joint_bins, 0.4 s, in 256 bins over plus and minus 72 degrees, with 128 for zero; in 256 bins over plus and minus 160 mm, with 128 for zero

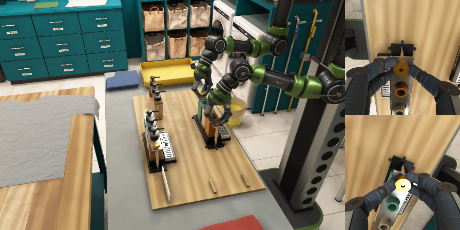R joints -12 -3 109 10 -67 165, 491 -119 153, -1 0 -100, -90 -44 1, 15, tips 0 -18 144, 12 14 145, -12 15 146. L joints -18 -3 108 -10 -67 -165, 493 105 154, -1 0 -100, 100 -6 -1, 16, tips 0 17 144, 12 -17 146, -12 -15 146. Torso joints 838. Base. Camera 855 944 835, -16 -79 -59, -98 21 -1

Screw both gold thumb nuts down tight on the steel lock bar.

138 135 120 171 101 55 42 128 123 129 128 132 129 128 132 129 118 135 120 84 101 202 47 128 133 129 128 124 129 128 123 129 128 128 128 128
